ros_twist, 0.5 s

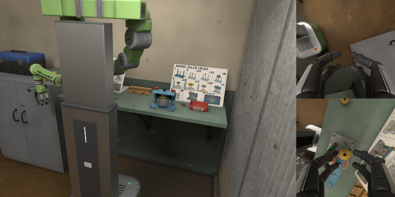R 409 242 139, -1 1 -100, 91 41 0, 36, tips 19 -26 146, 18 26 146, -18 26 147, -18 -25 147. L 146 571 -12, 0 0 -100, 34 94 0, 24, tips 19 20 146, 18 -20 147, -18 -20 147, -18 19 147. Base. Camera -987 -561 626, 89 25 -37, 28 -96 4

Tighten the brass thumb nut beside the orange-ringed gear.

right_twist: {linear: {x: 0.021, y: 0.024, z: 0.003}, angular: {x: 0.00, y: -0.03, z: 1.85}}
right_gripper: {position: 0.037}
right_thumb: {thumb_x: 0.000, thumb_y: 0.000, thumb_z: 0.000}
right_index: {index_x: 0.000, index_y: 0.000, index_z: 0.000}
right_middle: {middle_x: 0.000, middle_y: 0.000, middle_z: 0.000}
right_ring: {ring_x: 0.000, ring_y: -0.002, ring_z: 0.001}
left_twist: {linear: {x: 0.000, y: 0.000, z: 0.000}, angular: {x: 0.00, y: 0.00, z: 0.00}}
left_gripper: {position: 0.023}
left_thumb: {thumb_x: 0.000, thumb_y: 0.000, thumb_z: 0.000}
left_index: {index_x: 0.000, index_y: 0.000, index_z: 0.000}
left_middle: {middle_x: 0.000, middle_y: 0.000, middle_z: 0.000}
left_ring: {ring_x: 0.000, ring_y: 0.000, ring_z: 0.000}
cmd_vel: {linear: {x: 0.000, y: 0.000}, angular: {z: 0.000}}
